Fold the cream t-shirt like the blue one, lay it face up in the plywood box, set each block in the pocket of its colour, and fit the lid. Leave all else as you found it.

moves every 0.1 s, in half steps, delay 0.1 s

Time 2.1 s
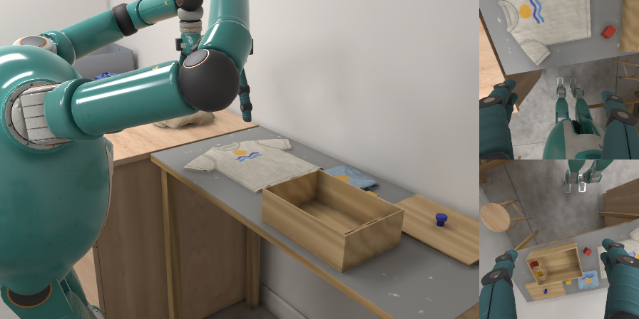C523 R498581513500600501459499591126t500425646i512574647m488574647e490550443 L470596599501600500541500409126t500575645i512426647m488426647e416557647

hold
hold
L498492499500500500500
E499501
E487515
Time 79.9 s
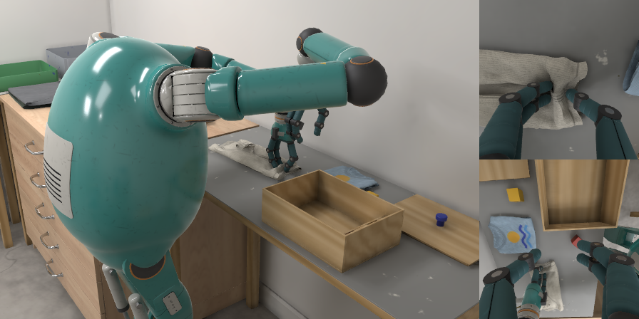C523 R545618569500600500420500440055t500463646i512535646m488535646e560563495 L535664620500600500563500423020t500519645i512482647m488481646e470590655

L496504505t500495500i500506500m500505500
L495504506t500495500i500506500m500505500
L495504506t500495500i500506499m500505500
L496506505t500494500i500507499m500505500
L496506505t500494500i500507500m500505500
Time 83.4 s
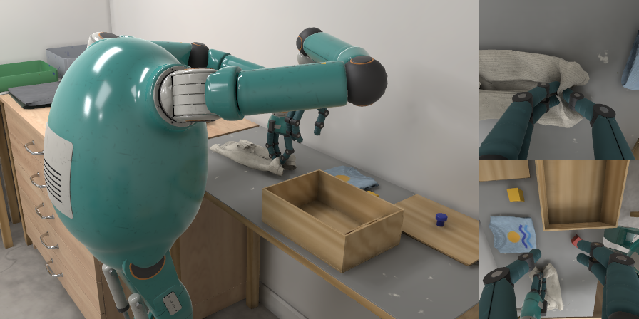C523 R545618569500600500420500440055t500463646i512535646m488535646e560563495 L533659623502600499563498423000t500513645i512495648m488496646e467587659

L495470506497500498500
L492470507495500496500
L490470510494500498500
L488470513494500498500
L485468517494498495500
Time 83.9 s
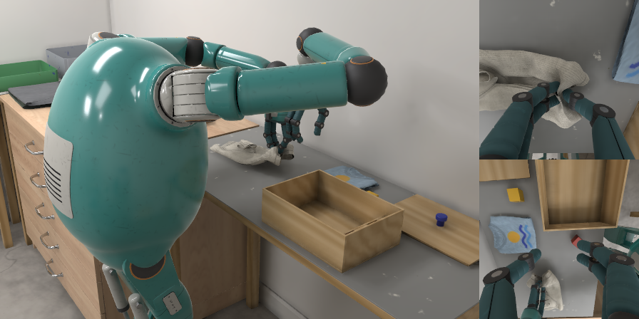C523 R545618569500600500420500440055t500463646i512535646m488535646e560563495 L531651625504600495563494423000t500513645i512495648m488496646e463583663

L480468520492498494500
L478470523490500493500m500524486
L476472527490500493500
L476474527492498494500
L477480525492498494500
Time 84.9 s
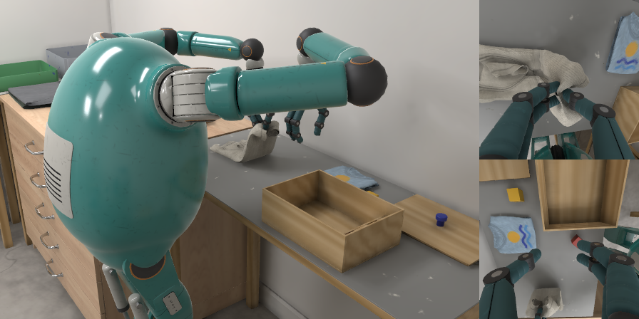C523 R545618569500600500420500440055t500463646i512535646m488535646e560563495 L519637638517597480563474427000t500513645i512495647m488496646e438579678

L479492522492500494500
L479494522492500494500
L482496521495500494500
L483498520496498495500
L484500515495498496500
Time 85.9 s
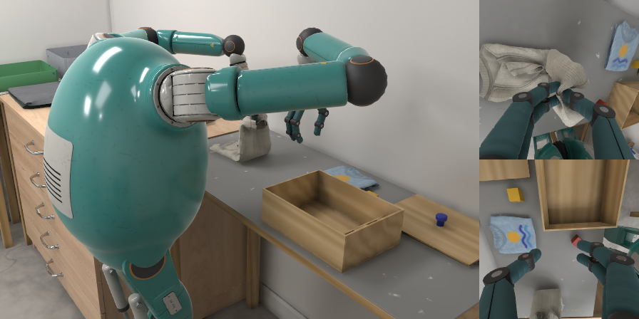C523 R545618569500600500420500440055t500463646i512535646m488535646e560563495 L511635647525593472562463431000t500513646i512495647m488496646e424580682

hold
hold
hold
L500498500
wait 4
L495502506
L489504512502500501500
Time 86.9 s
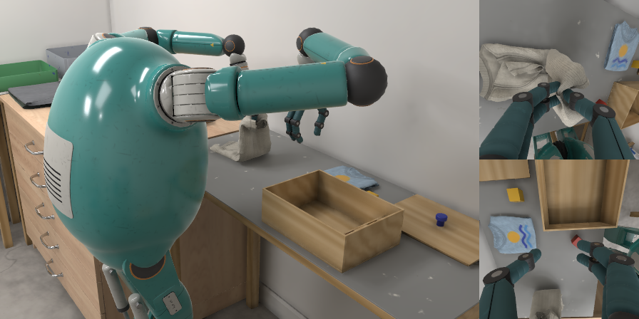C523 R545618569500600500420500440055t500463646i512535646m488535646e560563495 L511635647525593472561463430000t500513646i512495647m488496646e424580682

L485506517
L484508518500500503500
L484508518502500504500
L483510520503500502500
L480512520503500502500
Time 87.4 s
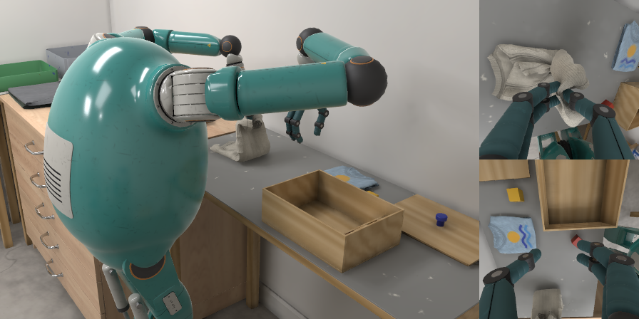C523 R545618569500600500420500440055t500463646i512535646m488535646e560563495 L506637652523594474562466430000t500513646i512495647m488496646e420579683

L480514520503500502500
L481518519503500502500
L483520517505500504500
L484520518505500504500
L485520517505500506500
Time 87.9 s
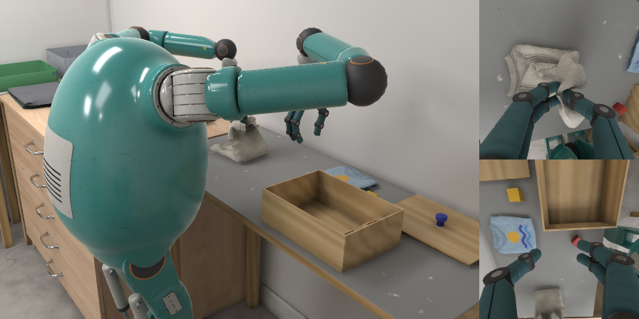C523 R545618569500600500420500440055t500463646i512535646m488535646e560563495 L501642657520595478563470428000t500513645i512495647m488496646e416580683

L485522517507500508500
L487524515506500505500
L488526513506500505500
L489526512506500505500
L493524510506500505500
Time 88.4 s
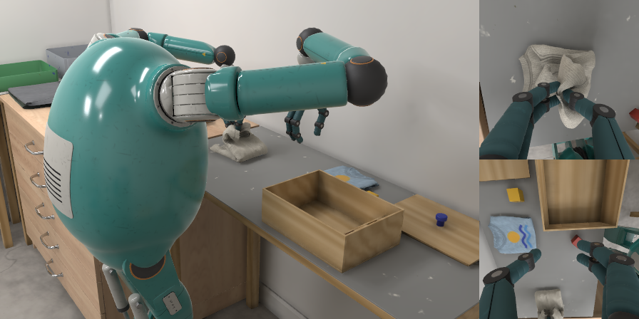C523 R545618569500600500420500440055t500463646i512535646m488535646e560563495 L497649662515598484565478427000t500513645i512495647m488496646e416581683

L494524508505500504500
L494522508504500505500
L495518506
L498510503502500501500
hold
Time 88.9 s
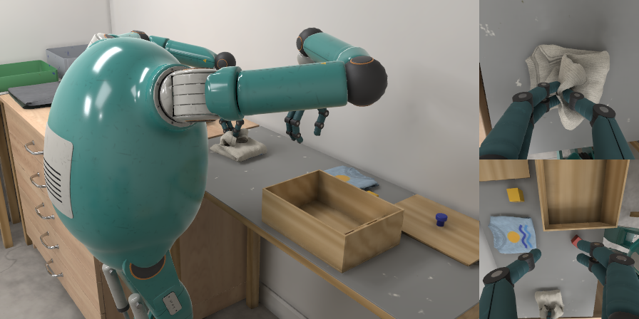C523 R545618569500600500420500440055t500463646i512535646m488535646e560563495 L496654663512598487565482426000t500513645i512495648m488496646e416583683

hold
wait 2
L500504500503500502500
L500506500505500504500
L498508499506500505500
L497510500506500505500
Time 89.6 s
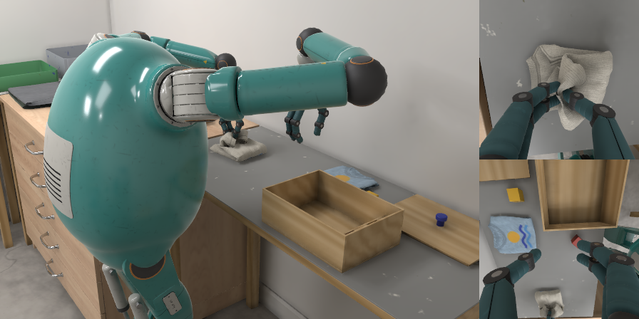C523 R545618569500600500420500440055t500463646i512535646m488535646e560563495 L496655663510599489565485426000t500513645i512495648m488496646e417583683

L500508500505500506500
L502506501505500506500
L500504500
hold
hold
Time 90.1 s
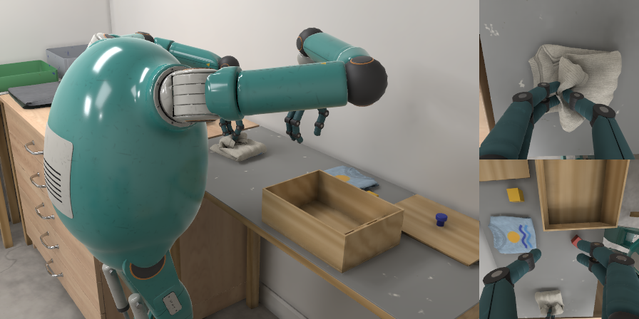C523 R545618569500600500420500440055t500463646i512535646m488535646e560563495 L495657663505600494566492425000t500512645i512495648m488496646e420584682

hold
L499500502
L496498505t500473484i500522487m500518489
L495496506t500493495i500501496m500498498
L492496507t500516500i500478499m500476501
L491496509t500523501i500477500m500475501
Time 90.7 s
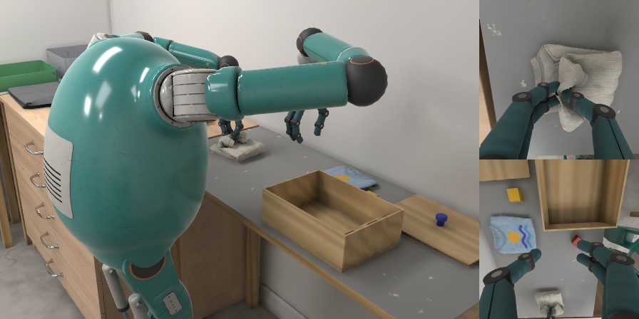C523 R545618569500600500420500440055t500463646i512535646m488535646e560563495 L494656664506600493566491425002t500512644i512493647m488493646e419583682

L493496510t500527501i500469499m500470500
L494496508t500515501i500482500m500483500
L492496507t500505500i500491500m500492500
L491496509t500499500i500499500m500499500
L493496510
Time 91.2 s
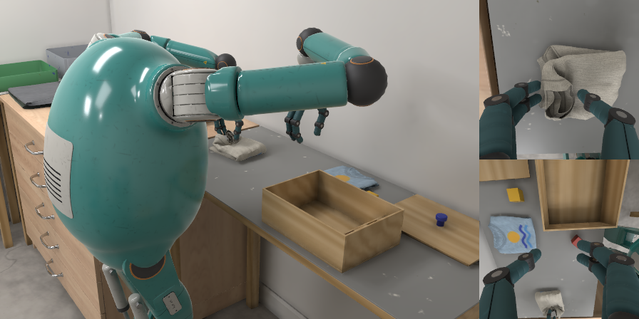C523 R545618569500600500420500440055t500463646i512535646m488535646e560563495 L492655667505600493566492425055t500537646i512464647m488465647e416582683

L494496508
L492496507
L492496507
L495496506
hold
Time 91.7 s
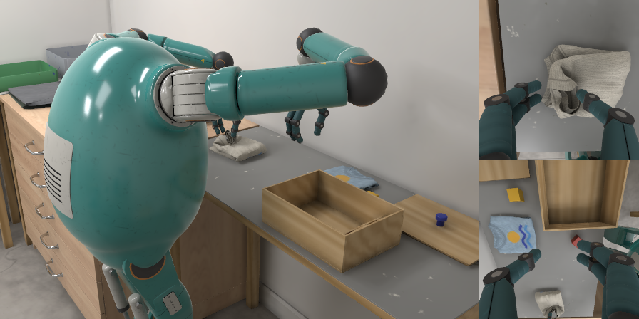C523 R545618569500600500420500440055t500463646i512535646m488535646e560563495 L490654669506600494566491425054t500536646i512465646m488465647e414581683

L500500500
hold
Lt500504500i500496500m500496500
L500500497502500501500t500513500i500488500m500488500
L498498493503500502500t500521500i500479500m500480500
L499498492505500504500t500522500i500477500m500478500
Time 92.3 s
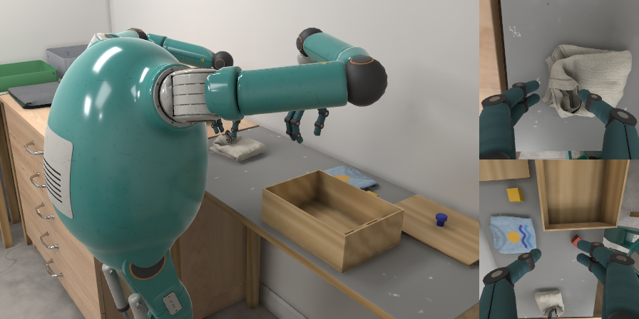C523 R545618569500600500420500440055t500463646i512535646m488535646e560563495 L490654669505600494566492425067t500543646i512459647m488459647e415581683

L498500493505500504500i500484500
L498500493505500504500
L499500494505500504500
L498500496505500504500
L498502496t500501500
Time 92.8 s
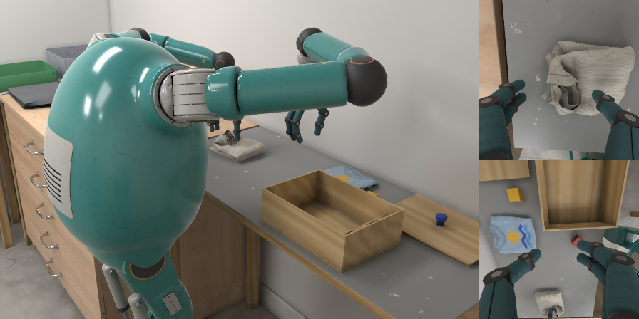C523 R545618569500600500420500440055t500463646i512535646m488535646e560563495 L489654667501600499566499425104t500561646i512440647m488440647e417581683

L500506497502500501500m500499500
L498512499e506498499
L498518499
L498520499
L498522499
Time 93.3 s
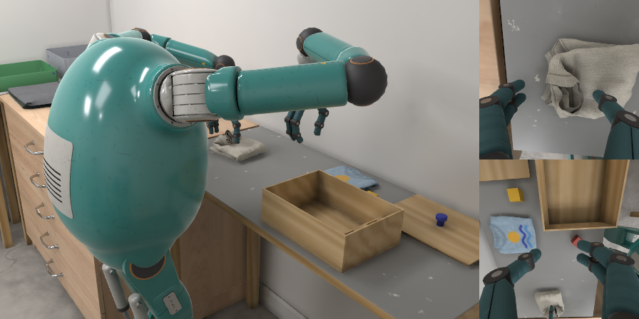C523 R545618569500600500420500440055t500463646i512535646m488535646e560563495 L489657666501600500566500425105t500562646i512440647m488439647e418581683

L499518502
L496512502
L495504504
L492500507
L489500512
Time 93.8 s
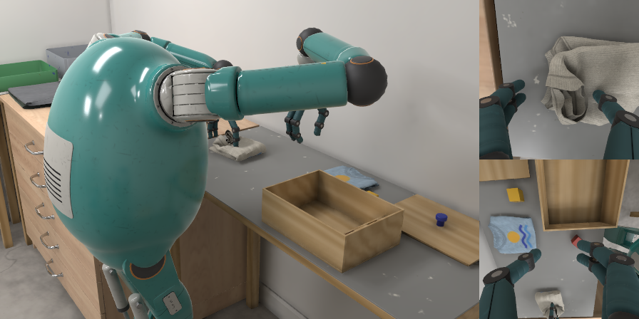C523 R545618569500600500420500440055t500463646i512535646m488535646e560563495 L488660667501600500566500425105t500562646i512440647m488439647e417583683

L485502517
L487500518
L487500518
L485500517
L487500515
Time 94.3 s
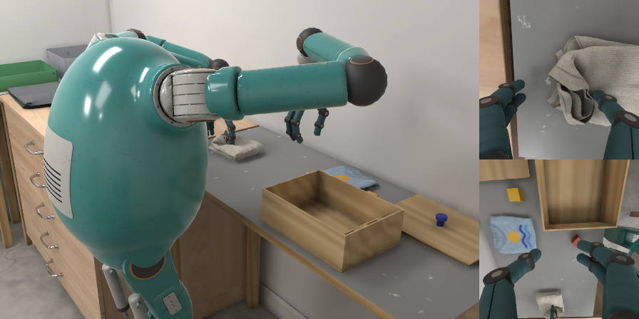C523 R545618569500600500420500440055t500463646i512535646m488535646e560563495 L484660672501600500566499425105t500562646i512440647m488439647e412581683

L488498513
L488496513
L488496513
L488496513
L488496513
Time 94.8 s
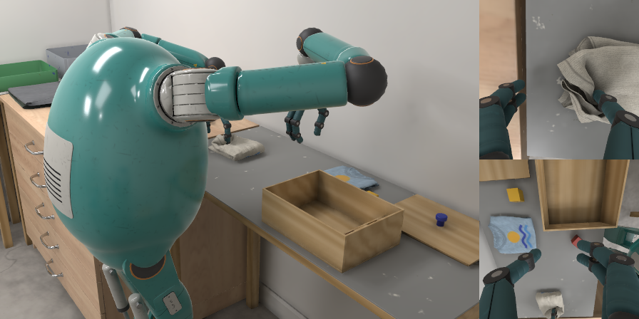C523 R545618569500600500420500440055t500463646i512535646m488535646e560563495 L480659676501600500566500425105t500562646i512440647m488439647e409580683

L487494515
L485494517
L484496518
L485496517
L484494518
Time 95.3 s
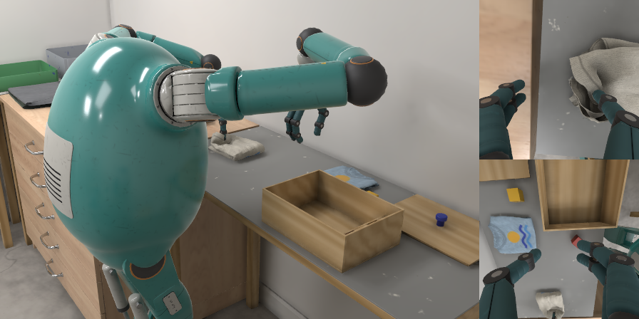C523 R545618569500600500420500440055t500463646i512535646m488535646e560563495 L477658680501600500566500425105t500562646i512440647m488439647e404578683

L483494520
L483494520
L483494520
hold
L498500503
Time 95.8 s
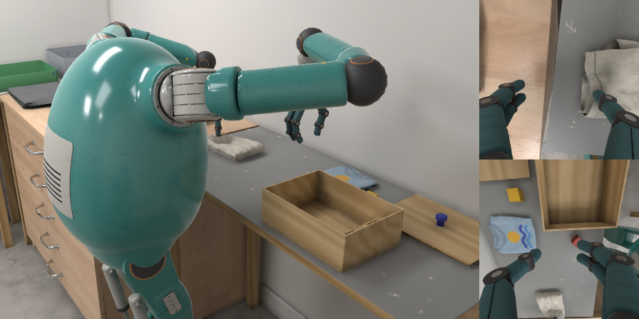C523 R545618569500600500420500440055t500463646i512535646m488535646e560563495 L472656685501600500566500425105t500562646i512440647m488439647e401576683

hold
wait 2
R495498511500506500500t500505500i500495500m500495500 L500494500
R491498523502512501500t500509498i500494499m500494499 L499488502
R489500532502516501500t500503500i500497500m500497500 L499486502
R487500535502518501500t500509498i500493499m500493499 L499486502
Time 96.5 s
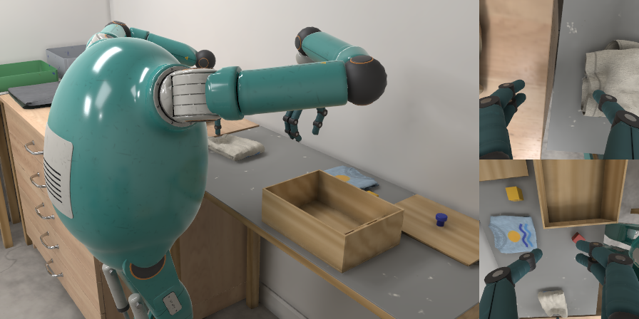C523 R544617572500600501417500444048t500467645i512532646m488532646e561563498 L472655685501600500566500425105t500562646i512440647m488439647e400575683

R486502537502520501500t500517495i500486497m500486497 L500484503
R483502540502522501500t500504500i500497500m500497500 L500482503
R483504544502522501500t500494502i500504501m500504501 L500480503
R481504546502524501500 L500478503
R480504547502526501500 L502478504
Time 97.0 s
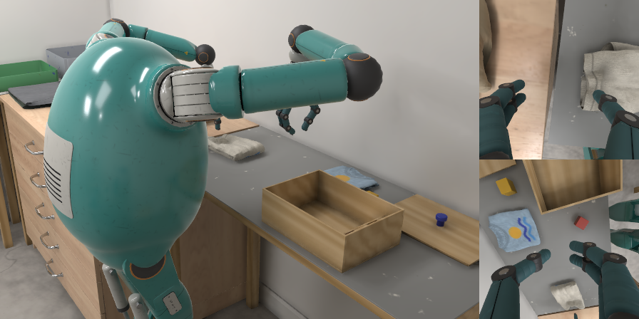C523 R539618584498600502407499463037t500473645i512527646m488527646e561564512 L472650686501600500566500425105t500562646i512440647m488439647e399573683

R479506549502526501500 L503478502
R481506550502526504500 L503476502
R479506552502528504500t500499500 L503476502
R477508552503528502500e491498550 L503476502
R475510554502528501500 L505476504
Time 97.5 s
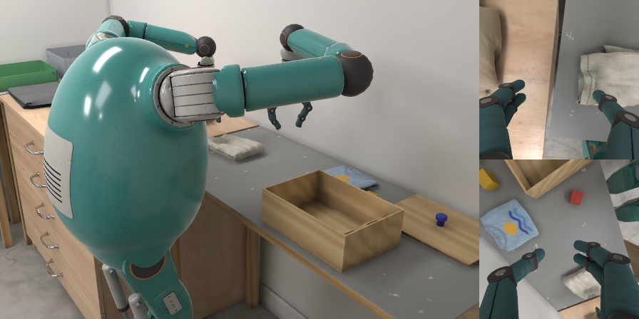C523 R534620596497600503401497486044t500469646i512530646m488530646e560566523 L473644686501600500566500425105t500562646i512440647m488439647e399571682

R475508554502530501500 L506476505
R475508554503530502500 L506474505
R475510554503530502500 L506474505
R474512553502530504500 L508474506
R474514553502530504500 L508476506
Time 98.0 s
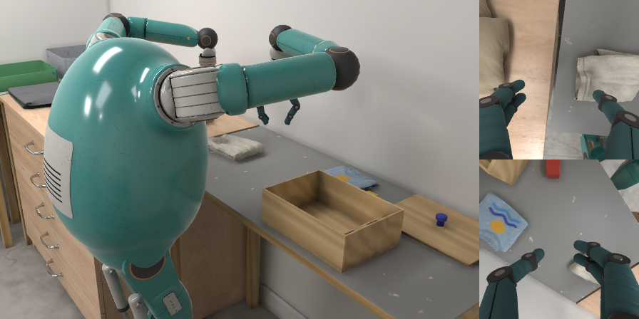C523 R526623613496600506402495517045t500468646i512530646m488530646e554567540 L475636688501600500566500425105t500562646i512440647m488439647e401568683

R477516552502530504500 L508476506
R476518549502528504500 L508476506
R476520549499528504500 L508478506
R476522549499526504500 L510478507e513488499
R476522547502526504500 L510478507
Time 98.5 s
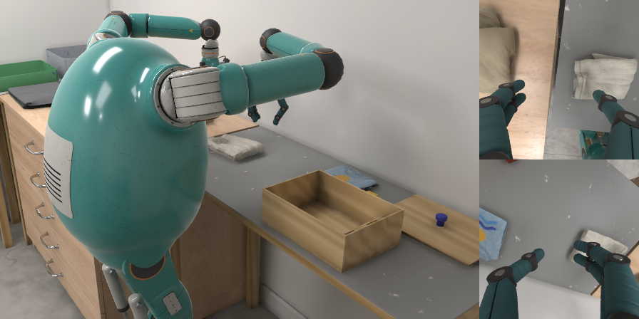C523 R520627625493600507409491541045t500468646i512530646m488530646e549570551 L477630689501600500566500425105t500562646i512440647m488439647e402567683

R478522543502526504500 L508478506
R479524542500524503500 L508480506
R479522539500522503500e474506533 L510480507
R480520537502522504500 L510482507
R482520534502520504500 L510484507
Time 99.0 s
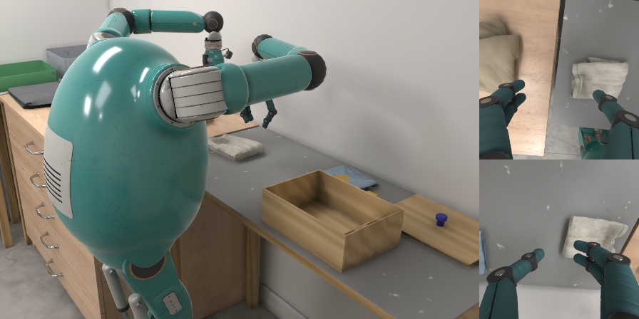C523 R513634638492599508423488563045t500468646i512530646m488530646e540574562 L480624692501600500566500425105t500562646i512440647m488439647e405565683

R482518531502518501500 L508484506
R484516528502516501500 L506486505
R488514523502514501500 L506488505
R495510514
R496504505500502500500
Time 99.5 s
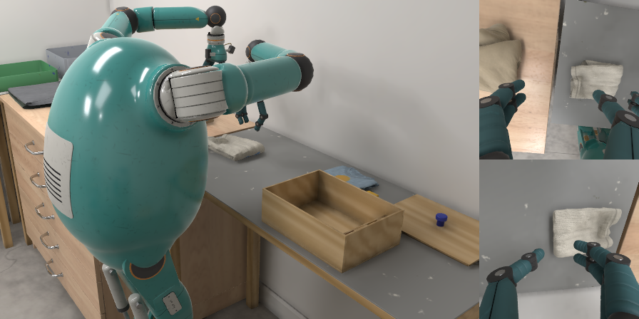C523 R509638646491599511434486574045t500468646i512530646m488530646e535576567 L482620693501600500566500425105t500562646i512440647m488439647e407564683

R500500500
hold
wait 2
R500498500
hold
hold
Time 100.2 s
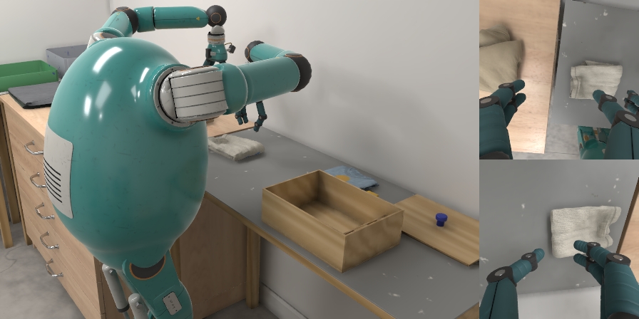C523 R509639646491599511434486574045t500468646i512530646m488530646e534577568 L482620693501600500566500425105t500562646i512440647m488439647e407564683

hold
R500514503
R499530504
R499536504 L500500500
R499532504500502500500
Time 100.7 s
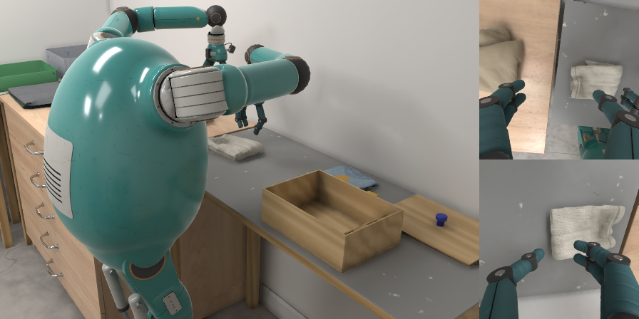C523 R509643647491599510434486574045t500468646i512530646m488530646e534578568 L482620693501600500566500425105t500562646i512440647m488439647e407564683

R499530504
R499530504
R500530503499500502500
R500528503
R500524503
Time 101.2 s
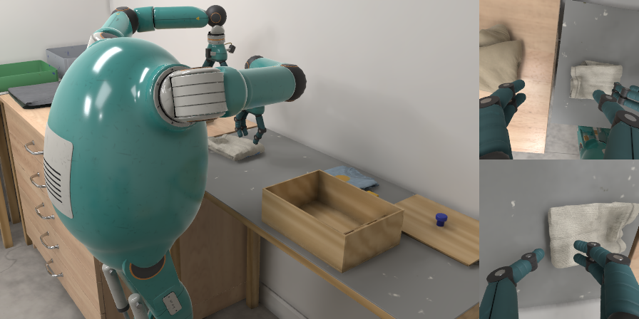C523 R509652648491599510435486575045t500468646i512530646m488530646e531584569 L482620693501600500566500425105t500562646i512440647m488439647e407564683

R499524502
R499524502
R500522500500502500500
R500520500
R500522500e497506500
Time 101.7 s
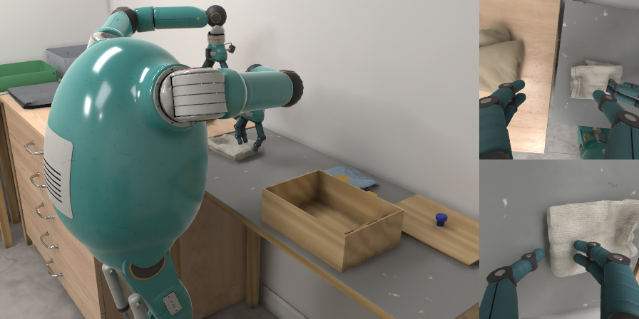C523 R509658648491599510436486576045t500468646i512530646m488530646e530588570 L482620693501600500566500425105t500562646i512440647m488439647e407564683

R500522500e497506500
R500520500e497508500
R500518500e498508499
R500512500e498506499
R500508500e498504499
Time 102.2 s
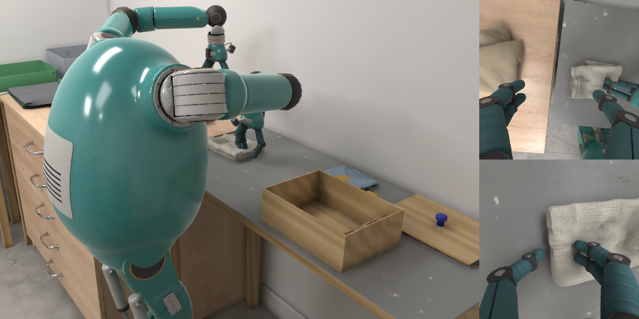C523 R509663648491599510436486575045t500468646i512530646m488530646e529590570 L482620693501600500566500425105t500562646i512440647m488439647e407564683

Re498502499
R501504498
R504502498
R505502496
R506502495
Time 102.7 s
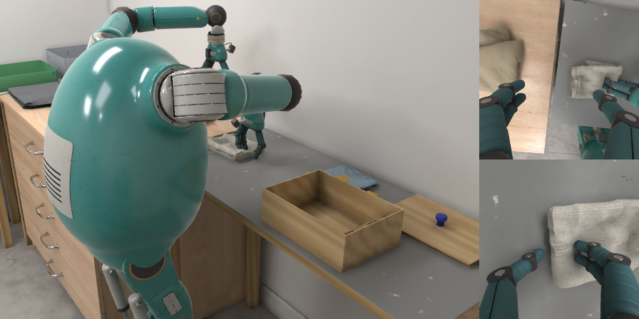C523 R509663648491599510436486575045t500468646i512531646m488531646e529590569 L482620693501600500566500425105t500562646i512440647m488439647e407564683

R508502493500500500500
R509500491i500499501
R510500490
R510502490m500499501
R510502490i500498500
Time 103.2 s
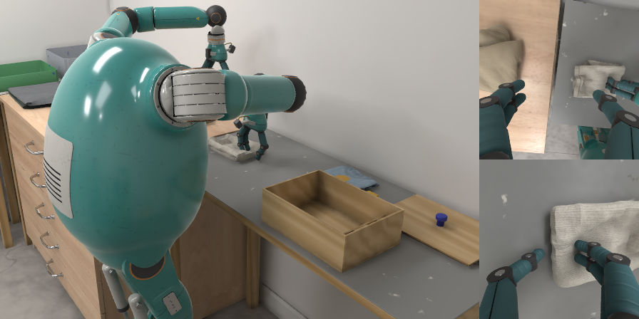C523 R511663646490599511436486575046t500468646i512532647m488531646e532590568 L482620693501600500566500425105t500562646i512440647m488439647e407564683

R511502491
R513502489m500498500
R511502488i500497499
R509502491
Rm500498499
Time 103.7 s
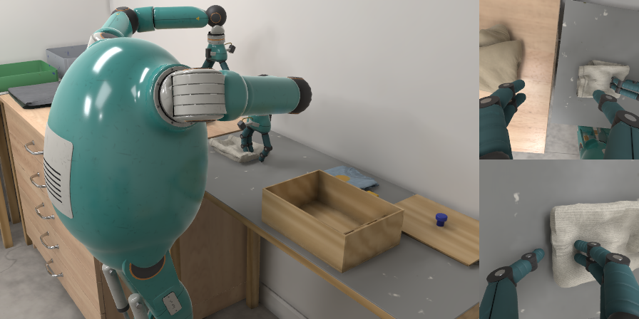C523 R514663643490599511436486575045t500468646i512530647m488531647e535590564 L482620693501600500566500425105t500562646i512440647m488439647e407564683

R500500500
hold
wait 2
R500496500 L507510498
R500490500 L514520495500500503500
R500486500 L518526496502500504500
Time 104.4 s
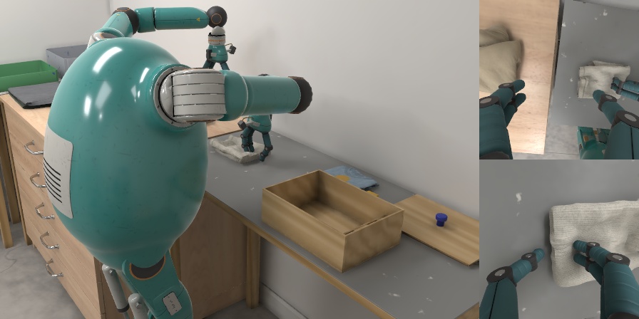C523 R514663643491599510436486575044t500468646i512529646m488530646e535590565 L483622693500600500566500425105t500562646i512440647m488439647e408565683

R500484500i500501500 L521528495503498502500
R500482500m500501500 L522530494503500502500
R500484503 L522532494503500502500
R500486503 L523534492503500502500
R500488500 L522536494503500502500
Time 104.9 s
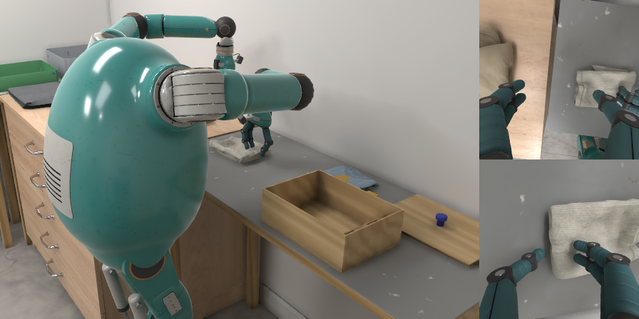C523 R514658643491599510436486575045t500468646i512530646m488530646e536588565 L489631691497600503566504425105t500562646i512440647m488439647e416570683

R502490501 L522536494503500502500
R500494503 L522538494503500502500
R504498505 L522538494503500502500
R509500509 L519536494505500504500
R511500513 L516536495
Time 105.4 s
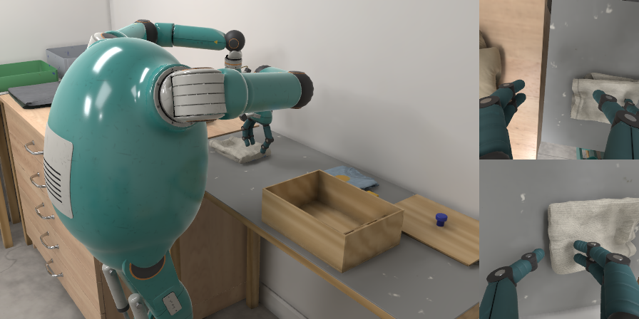C523 R515657644491599510436486575045t500468646i512530646m488531646e536587565 L494640689495600506566508425105t500562646i512440647m488439647e422574683

R512500514 L516536495503500502500
R514500515 L512534497505500504500
R512500514 L510532497505500504500
R507500510 L507532498503500502500
R504502505 L504530498
